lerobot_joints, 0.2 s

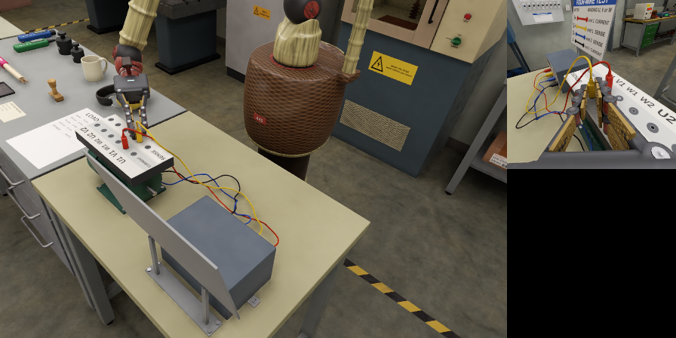R joints 26 40 23 91 86 71 26, 682 -30 199, 48 82 -32, 86 -51 0, 13. Torso joints 334. Camera 1095 699 757, -60 -47 -65, -67 74 7
{"j1.pos": 26.3, "j2.pos": 40.3, "j3.pos": 23.3, "j4.pos": 91.4, "j5.pos": 85.6, "j6.pos": 71.5, "j7.pos": 26.1, "grip.pos": 10, "t1.pos": 334.0}

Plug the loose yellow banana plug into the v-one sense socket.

{"j1.pos": 26.1, "j2.pos": 40.6, "j3.pos": 23.3, "j4.pos": 91.2, "j5.pos": 85.7, "j6.pos": 71.0, "j7.pos": 26.2, "grip.pos": 21, "t1.pos": 333.7}
